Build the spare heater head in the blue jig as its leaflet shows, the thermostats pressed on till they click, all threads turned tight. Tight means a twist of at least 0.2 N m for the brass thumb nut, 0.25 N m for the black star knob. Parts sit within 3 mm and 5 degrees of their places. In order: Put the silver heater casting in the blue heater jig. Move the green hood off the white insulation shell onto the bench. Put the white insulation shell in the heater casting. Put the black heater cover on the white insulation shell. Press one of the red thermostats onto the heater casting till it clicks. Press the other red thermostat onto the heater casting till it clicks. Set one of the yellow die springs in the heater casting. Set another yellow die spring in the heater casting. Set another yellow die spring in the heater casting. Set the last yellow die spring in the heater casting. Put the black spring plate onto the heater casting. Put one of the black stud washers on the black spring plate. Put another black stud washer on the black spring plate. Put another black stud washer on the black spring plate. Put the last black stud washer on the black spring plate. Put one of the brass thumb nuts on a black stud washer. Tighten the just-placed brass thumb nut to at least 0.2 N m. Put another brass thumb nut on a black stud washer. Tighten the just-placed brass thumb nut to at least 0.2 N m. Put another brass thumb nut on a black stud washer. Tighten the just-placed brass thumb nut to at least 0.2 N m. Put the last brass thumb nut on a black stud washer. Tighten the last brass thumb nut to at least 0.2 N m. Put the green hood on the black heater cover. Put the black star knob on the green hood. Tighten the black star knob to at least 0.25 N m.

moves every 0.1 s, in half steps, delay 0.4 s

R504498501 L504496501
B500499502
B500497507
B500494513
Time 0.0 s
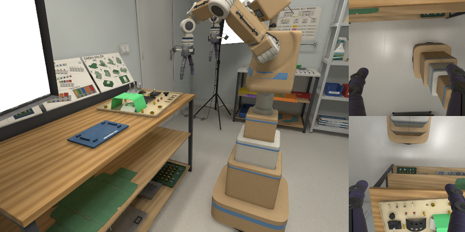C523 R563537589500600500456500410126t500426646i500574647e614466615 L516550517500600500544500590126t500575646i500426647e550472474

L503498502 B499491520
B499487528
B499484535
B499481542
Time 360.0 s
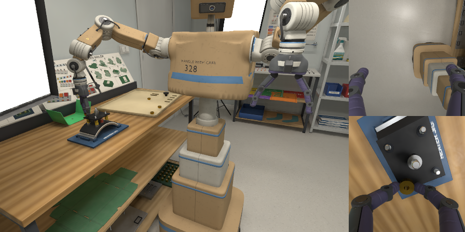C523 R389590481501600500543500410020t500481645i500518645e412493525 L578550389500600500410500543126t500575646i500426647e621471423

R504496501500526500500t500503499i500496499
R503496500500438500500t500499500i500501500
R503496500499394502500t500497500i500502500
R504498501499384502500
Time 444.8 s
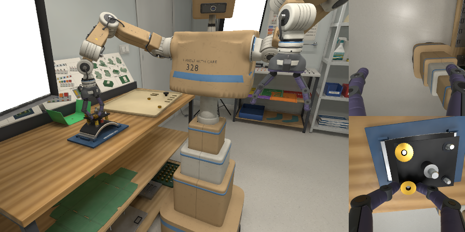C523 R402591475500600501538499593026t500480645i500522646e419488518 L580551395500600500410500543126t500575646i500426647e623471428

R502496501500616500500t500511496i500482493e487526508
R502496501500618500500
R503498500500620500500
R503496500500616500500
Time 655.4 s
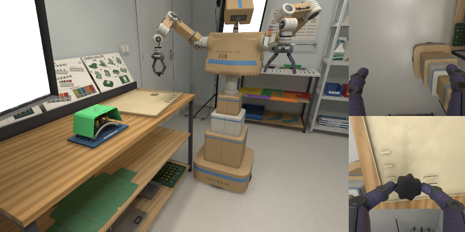C523 R469567632500600500412500548038t500473646i500528646e492474680 L647551536500600500410500544126t500575646i500426647e690472569

R502496501 L502498501 B516500500
B520500500
B523500500
B525500500
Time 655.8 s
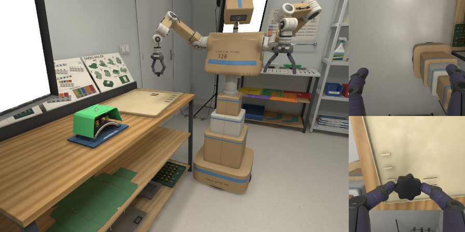C523 R467567629500600500412500548038t500473646i500528646e490474676 L645551532500600500410500544126t500575646i500426647e688472566

B529500500
B532500500
B535500500
B537500500
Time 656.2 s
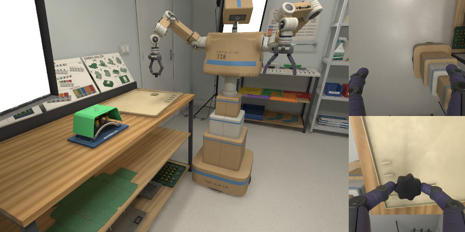C523 R463567620500600500412500548038t500473646i500528646e486474668 L641551524500600500410500544126t500575646i500426647e685472557

B539500500
B541500500
B543500500
B545500500
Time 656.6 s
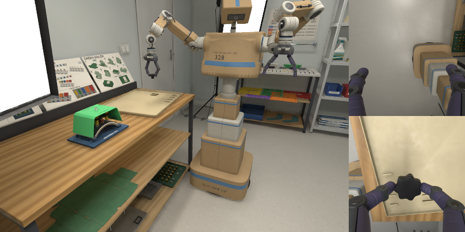C523 R457567608500600500412500548038t500473646i500528646e480474655 L635551511500600500410500544126t500575646i500426647e678472545

B548500499
B547500499
B548500500
B550500500
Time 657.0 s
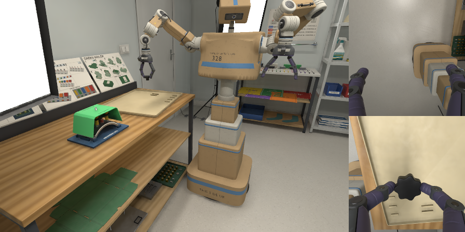C523 R448567590500600500412500548038t500473646i500528646e472474639 L626551493500600500410500544126t500575646i500426647e671472529

B550500500
B551500500
B552500500
B551500500
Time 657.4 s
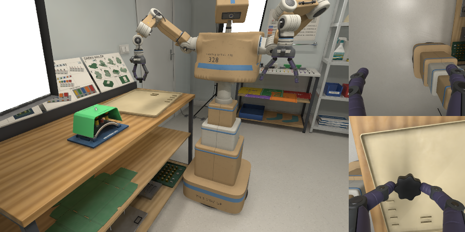C523 R440567574500600500412500548038t500473646i500528646e463474622 L618551477500600500410500544126t500575646i500426647e662472511

B551500500
B549500500
B550500500
B548500500
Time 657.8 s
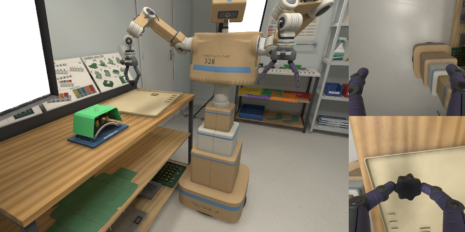C523 R430567552500600500412500548038t500473646i500528646e454474602 L608551456500600500410500544126t500575646i500426647e652472491

B547500500
B546500500
B544500500
B543500500
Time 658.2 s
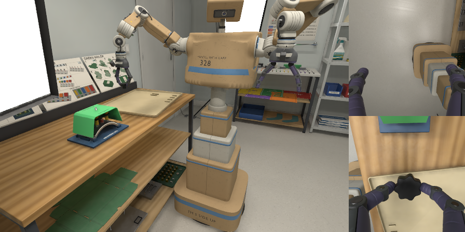C523 R421567534500600500412500548038t500473646i500528646e445474584 L599551438500600500410500544126t500575646i500426647e643472473

B540500500
B538500499
Rt500515496i500475491 B536500499
B533500500
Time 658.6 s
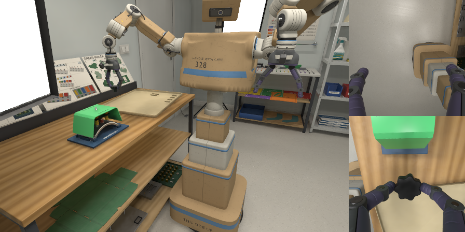C523 R414567520500600500412500548038t500473646i500528646e437474568 L592551423500600500410500544126t500575646i500426647e635472457

B530500500
B527500500
B525500500
B521500500
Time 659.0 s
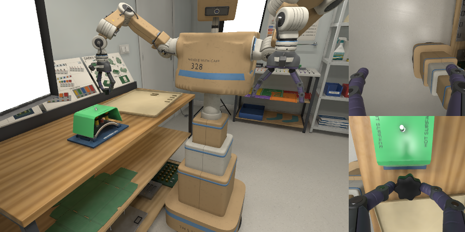C523 R407567507500600500412500548038t500473646i500528646e430474554 L585551410500600500410500544126t500575646i500426647e628472443

B518500500
B514500500
B511500500
B508500500
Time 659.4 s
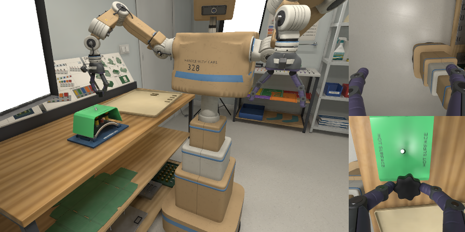C523 R402567496500600500412500548038t500472646i500527646e425474545 L580551400500600500410500544126t500575646i500426647e624472434

B505500500
hold
hold
hold
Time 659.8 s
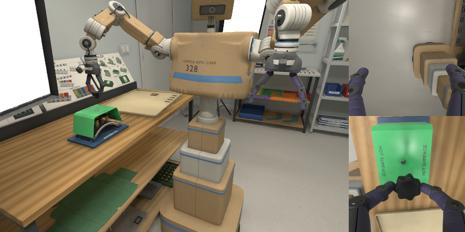C523 R400567493500600500412500548038t500472646i500527646e423474541 L578551396500600500410500544126t500575646i500426647e622472429

R502506494
R502518484
R500528477500498500500
R501530476
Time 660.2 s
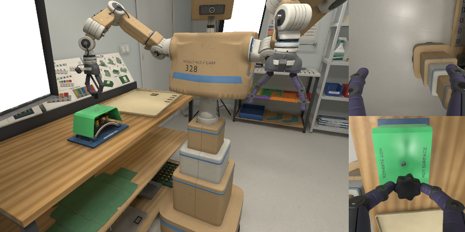C523 R400567493500600500412500548038t500472646i500527646e423474540 L578550396500600500410500544126t500575646i500426647e621472429

R501526478500498500500
R502518484e491518478
Re494514488
hold
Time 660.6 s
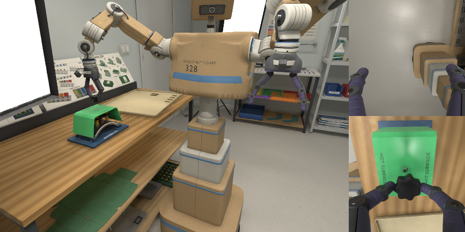C523 R400573488500600500412500548038t500472646i500527646e422477535 L578551396500600500410500544126t500575646i500426647e621472429

hold
hold
R502498501
hold
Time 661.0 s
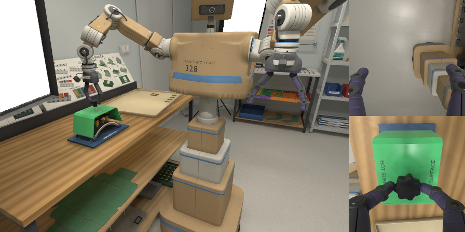C523 R400576486500600500412500547038t500472646i500527646e421479532 L578551396500600500410500544126t500575646i500426647e621472429

R500500500
R502504501499498502500
R502506501
R503508502
R503508502i500477492
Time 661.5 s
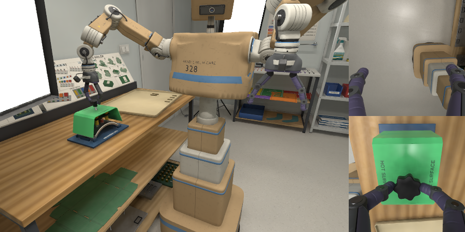C523 R399576486500600500412500547038t500472646i500527646e421479532 L578551396500600500410500544126t500575646i500426647e621472429

R502508501
R502506501
R502502501
hold
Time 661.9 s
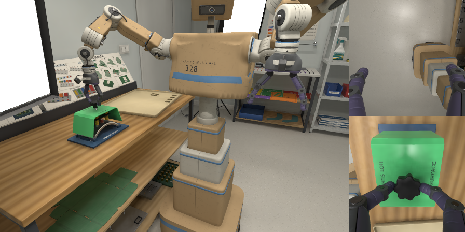C523 R400578486500600500411500546038t500472646i500528646e420480532 L578551396500600500410500544126t500575646i500426647e621472429

R502498501
hold
hold
hold
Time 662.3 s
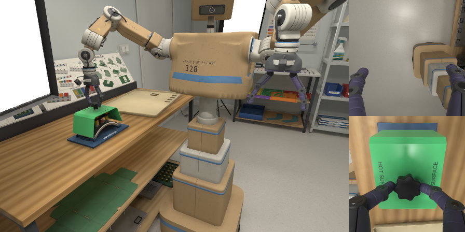C523 R400579486500600500411500546038t500472646i500528646e420481532 L578551396500600500410500544126t500575646i500426647e621472429

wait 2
R500496500500546500500
R500496500500592500500
R500498500500614500500
R500498500500614500500
R502496501500612500500
R502496501500614500500
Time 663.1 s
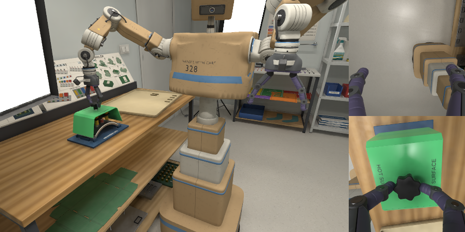C523 R400579486500600500437500578038t500472646i500527646e419482532 L578551396500600500410500544126t500575646i500426647e621472429

R502498501500614500500e489522502
R502496501500616500500
R502496501498616499500
R502496501500614500500
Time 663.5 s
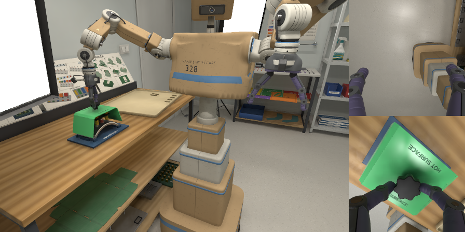C523 R399579486500600500502500600038t500473646i500528646e417485534 L578551396500600500410500544126t500575646i500426647e621472429

R502496501501612498500
R502496501501612498500
R503496502500616500500
R503496502500614500500
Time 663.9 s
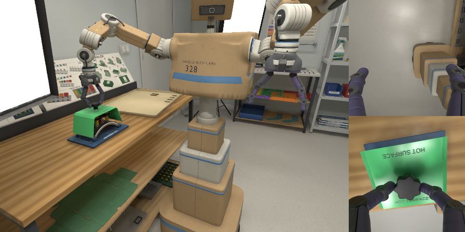C523 R399579486500600500581500559038t500473646i500528646e415489535 L578551396500600500410500544126t500575646i500426647e621472429

R502496501498614499500e501500496
R503496500498614499500
R503496500500614500500
R503496500500614500500e502496491
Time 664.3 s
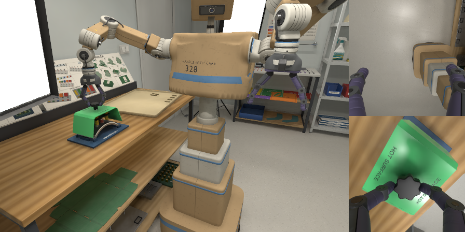C523 R399579486500600500600500492038t500473646i500528646e414491536 L578551396500600500410500544126t500575646i500426647e621472429

R503496500500614500500
R503496500500614500500e503496492
R501496498498612499500
R501496498497612500500e501500496
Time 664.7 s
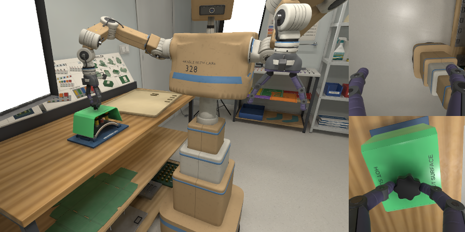C523 R399579486500600500562500422038t500472646i500528646e414491536 L578550396500600500410500544126t500575646i500426647e621472429

R500496500497614500500e503494492
R500496500500614500500
R500496500500614500500
R500496500499608502500
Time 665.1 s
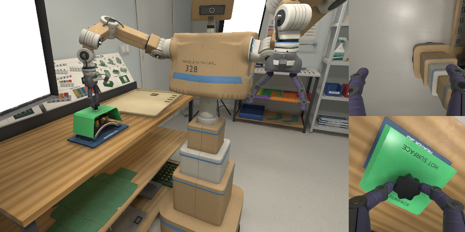C523 R399579486499600500476500403038t500472646i500527646e414491536 L578550396500600500410500544126t500575646i500426647e621472429

R500496500499570502500
hold
hold
hold
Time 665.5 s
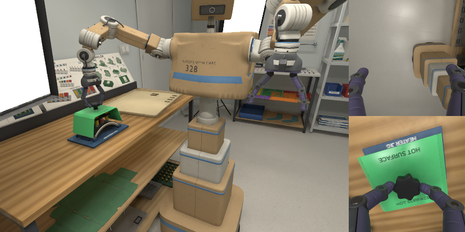C523 R399579486500600501416500446038t500472646i500527646e414491535 L578551396500600500410500544126t500575646i500426647e621472429

R502496501500500500500
hold
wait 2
R502496501500500500500
hold
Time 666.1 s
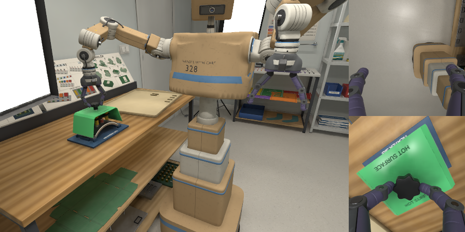C523 R399579486500600501413501452038t500472646i500527646e414492535 L578551396500600500410500544126t500575646i500426647e621472429

hold
hold
Rt500512497i500484496
Rt500504499i500495499
Rt500499500i500501500
Rt500497500i500503500
R503498502t500496500i500504500
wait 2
Ri500502500
hold
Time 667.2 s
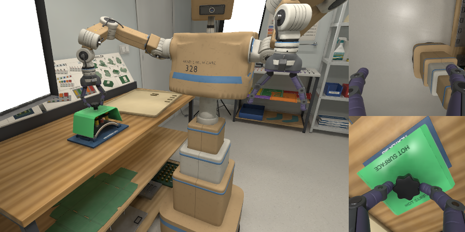C523 R399579486500600501413501451044t500469646i500529646e414491535 L578551396500600500410500544126t500575646i500426647e621472429

hold
R502496501499488502500
R502496501499448502500
R500496500497408500500
R500496500498390499500
R502496501500386500500
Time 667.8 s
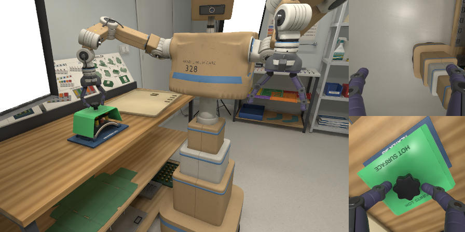C523 R399579486500600501414500449049t500467646i500532646e414491535 L578551396500600500410500544126t500575646i500426647e621472429

R502496501500384500500
R502496501500384500500
R503496502500386500500
R503496502500382500500
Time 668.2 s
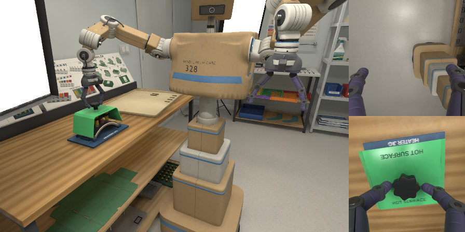C523 R399579486500600500469500405049t500467646i500532646e415489535 L578551396500600500410500544126t500575646i500426647e621472429

R503496502500384500500
R502496501500384500500
R502496501500384500500
R502496501500384500500e508490486
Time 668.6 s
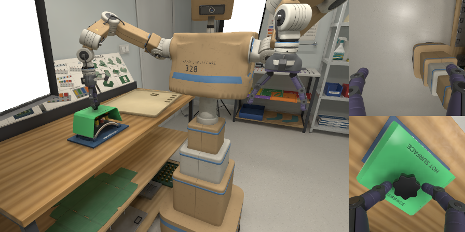C523 R399579486500600500550500413049t500467646i500532646e417485533 L578551396500600500410500544126t500575646i500426647e621472429

R502496501500382500500e504498491
R503498502500386500500
R503498502500384500500e499504494
R502496501500386500500
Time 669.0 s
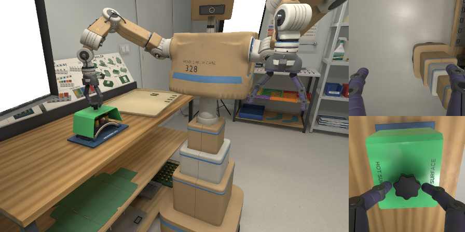C523 R399579486501600500598500479049t500467646i500532646e419482532 L578551396500600500410500544126t500575646i500426647e621472429

R502496501500386500500e499504494
R502496501500384500500e499502494
R503496502500384500500e498504496
R503496502500382500500
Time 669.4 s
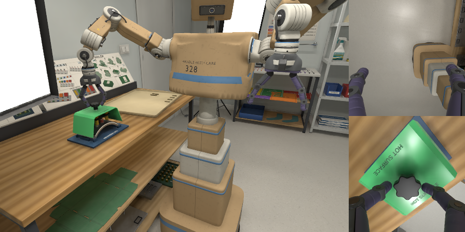C523 R399579486500600501587499549049t500467646i500532646e420482531 L578551396500600500410500544126t500575646i500426647e621472429

R503498502500386500500e501500496
R502496501500384500500e496506499
R502498501500384500500
R502498501500386500500e500502497
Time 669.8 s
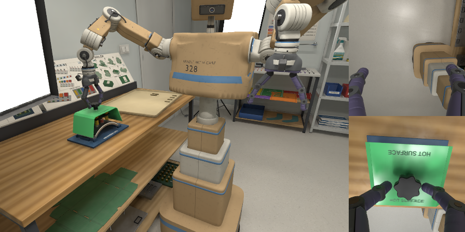C523 R399579486500600501523499597049t500467646i500532646e420481531 L578551396500600500410500544126t500575646i500426647e621472429

R503496502500382500500
R503496502498396499500t500506500i500496501
R502496501500434500500
R502496501500474500500i500495500
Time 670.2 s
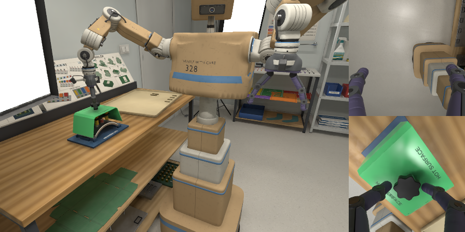C523 R399579486499600501435499576049t500467646i500532646e419481531 L578551396500600500410500544126t500575646i500426647e621472429

Rt500501500i500495500
Rt500505499i500494499
Rt500511497i500486496
Rt500516495i500480493
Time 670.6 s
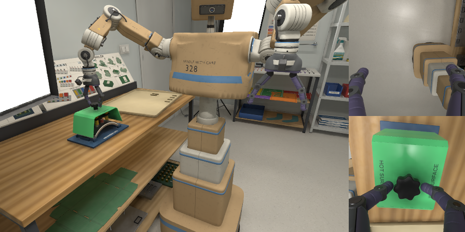C523 R399579486499600500406499535042t500471647i500529647e421480531 L578551396500600500410500544126t500575646i500426647e621472429

hold
Rt500516495i500479493
hold
R502496504500512500500t500516495
R502496504500552500500i500478493e492514501
R500496503500592500500t500517495
R503496502500612500500i500477493
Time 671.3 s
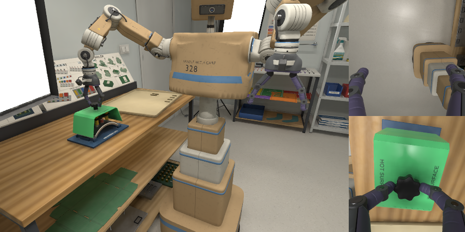C523 R399579486500600500406500535038t500472646i500527646e421480531 L578551396500600500410500544126t500575646i500426647e621472429

R503496502500616500500
R503496502500616500500
R503496502500616500500
R503496502500614500500e488522499
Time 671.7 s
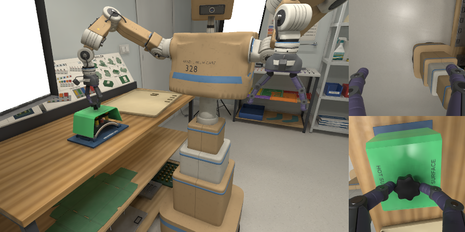C523 R399579486500600500430500572038t500472646i500527646e419483532 L578551396500600500410500544126t500575646i500426647e621472429

R504496501500614500500
R504498501500614500500
R504496501500616500500
R506496499500618500500
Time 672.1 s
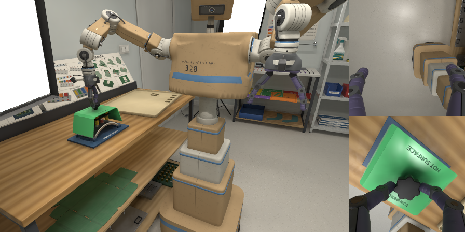C523 R399579486500600500507500600038t500473646i500527646e416486534 L578551396500600500410500544126t500575646i500426647e621472429

R506496499500616500500
R506496499500616500500
R504496498500614500500
R504496498500616500500e502498494
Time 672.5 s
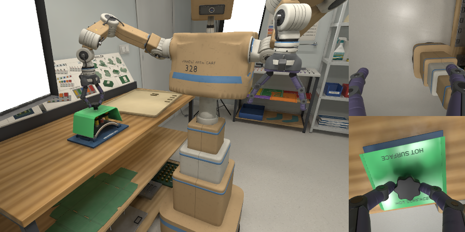C523 R399579486500600501578499563038t500473646i500527646e415489535 L578551396500600500410500544126t500575646i500426647e621472429

R504496498499614502500
R502496497499616502500e504496495
R502496497497618500500
R502496497498616499500
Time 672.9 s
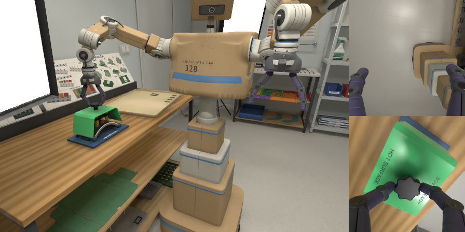C523 R399579486501600501599499485038t500473646i500527646e414491535 L578551396500600500410500544126t500575646i500426647e621472429

R502496497500616500500e502496494
R501496498500614500500
R501496498499614502500e502496494
R500496500499616502500
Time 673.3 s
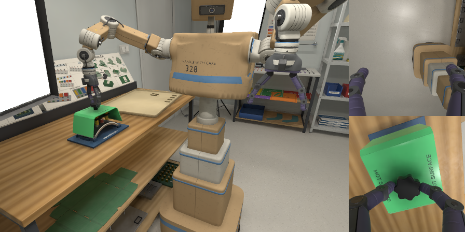C523 R400579486501600500555499416038t500473646i500527646e414491536 L578551396500600500410500544126t500575646i500426647e621472429

R500496500499616502500
R500498500500616500500e502498494
R500498500500606500500
R499496502499564502500
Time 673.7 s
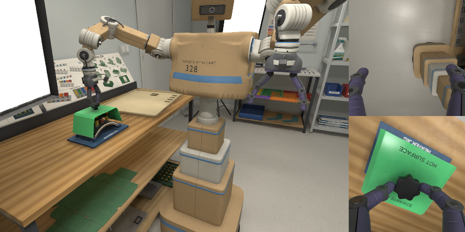C523 R400579486500600500466500406038t500472646i500527646e414491536 L578551396500600500410500544126t500575646i500426647e621472429

R499496502499526502500
hold
hold
Rt500512497i500484496
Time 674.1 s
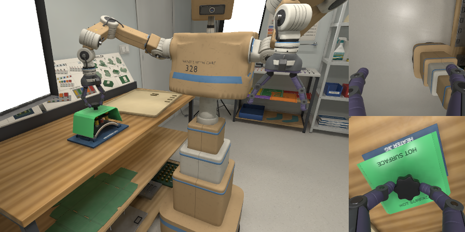C523 R400579486500600500415500447038t500473646i500527646e414491536 L578551396500600500410500544126t500575646i500426647e621472429

Rt500504499i500495499
Rt500499500i500501500
Rt500497500i500503500
Rt500495500i500505500
Ri500505500
Rt500497500
Rt500499500
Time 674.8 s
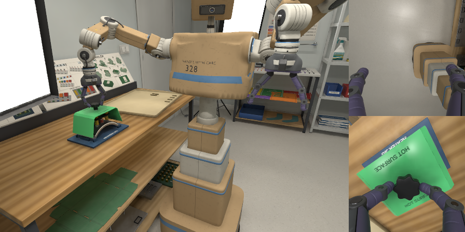C523 R399579486499600500413499451043t500469646i500529647e414491536 L578551396500600500410500544126t500575646i500426647e621472429

hold
hold
R503498502500490500500
R503498502500450500500
R503496502500408500500
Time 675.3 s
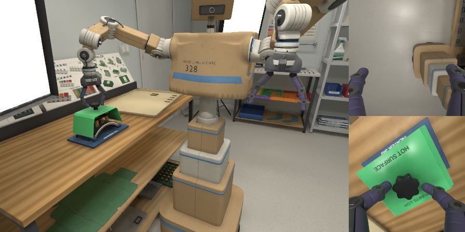C523 R399579486499600500413499451051t500466646i500533647e414491536 L578551396500600500410500544126t500575646i500426647e621472429

R503496502500386500500
R503498502502384501500
R502498501502384501500
R502496501500382500500
